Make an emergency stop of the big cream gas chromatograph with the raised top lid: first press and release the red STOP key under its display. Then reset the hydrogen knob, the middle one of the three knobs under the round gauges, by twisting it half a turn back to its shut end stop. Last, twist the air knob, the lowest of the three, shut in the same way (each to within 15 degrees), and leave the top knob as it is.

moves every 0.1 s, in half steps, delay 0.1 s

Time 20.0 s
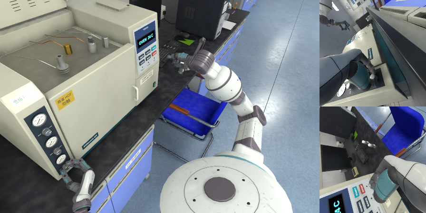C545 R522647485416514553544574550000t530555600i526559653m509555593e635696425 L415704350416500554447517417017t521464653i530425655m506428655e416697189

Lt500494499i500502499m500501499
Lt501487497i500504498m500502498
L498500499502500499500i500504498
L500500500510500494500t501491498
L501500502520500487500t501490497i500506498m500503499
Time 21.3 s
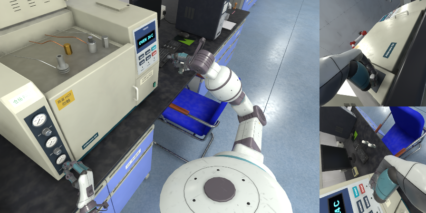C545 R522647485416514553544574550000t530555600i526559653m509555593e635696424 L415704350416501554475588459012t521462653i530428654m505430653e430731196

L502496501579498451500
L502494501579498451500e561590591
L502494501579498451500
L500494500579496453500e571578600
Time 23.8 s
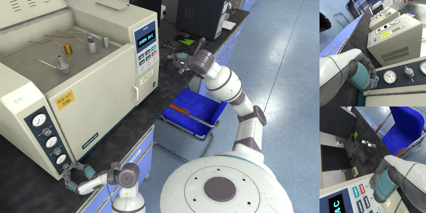C545 R522648485416514553544574550000t530555600i526559653m509555593e635696424 L419704347415500553551469580016t519463653i530426654m505428654e486775261

L554500467t501509500i500489500m500487500e527514476
L551500466t502510500i500487500m500485500e525512476
L542500474t501511501i500487501m500487501e522510481
L532500482t501511500i500488500m500488500e516508486
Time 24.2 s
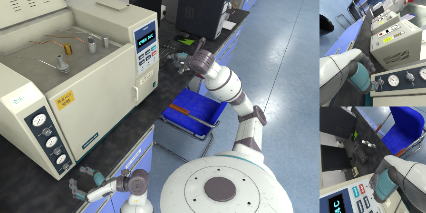C545 R522647485416514553544574550000t530555600i526559653m509555593e635696424 L429704340416500554551469580039t521473653i530414654m505413654e491778256

L517500490t500512500i500488500m501489500e508504494
Lm501492500e503502497
Lt500504500
hold
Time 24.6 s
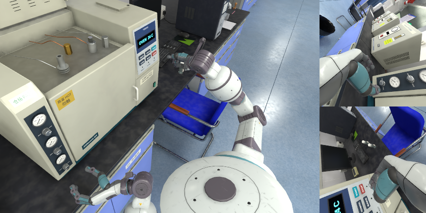C545 R522647485416514553544574550000t530555600i526559653m509555593e635696424 L432704338416500554551469580065t521486653i530400654m506400654e494778254

hold
hold
hold
hold
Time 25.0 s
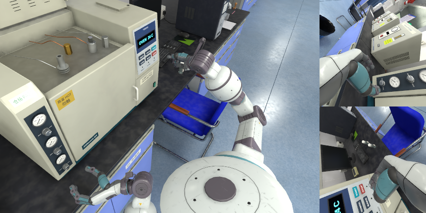C545 R522648485416514553544574550000t530555600i526559653m509555593e635696424 L432704338415500553551469580065t521486653i530400654m506400654e494778254

hold
hold
hold
hold
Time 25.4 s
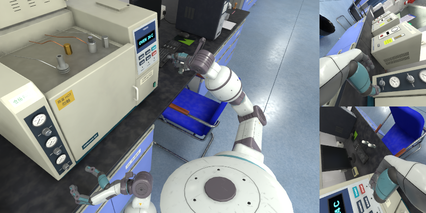C545 R522648485416514553544574550000t530555600i526559653m509555593e635696424 L432704338415500553551469580065t521486653i530400654m506400654e494778254

done
